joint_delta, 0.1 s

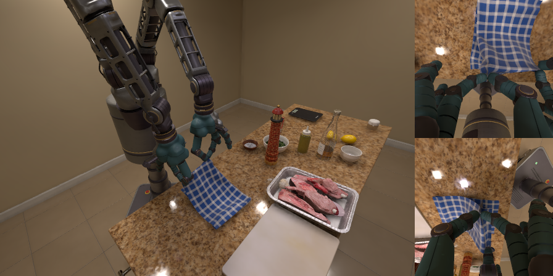R joints 70 18 17 138 -46 13 -144, 304 -500 1060, 10 10 -99, -68 74 0, 1, tips 0 -27 231, 37 136 228, 0 2 233, -37 123 233. L joints -62 64 -11 95 -3 37 105, 424 -367 1084, 1 1 -100, -68 -73 -1, 0, tips 0 25 230, 37 -124 232, 0 -3 232, -37 -124 232. Torso joints 324. Camera 466 -1155 1679, -4 84 -53, 100 1 -6

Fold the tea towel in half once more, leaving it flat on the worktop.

R512493513501511506489499t500516494i500506496m500478488r500501500 L525491532499454508534500t500487496i500500500m500519490r500500500
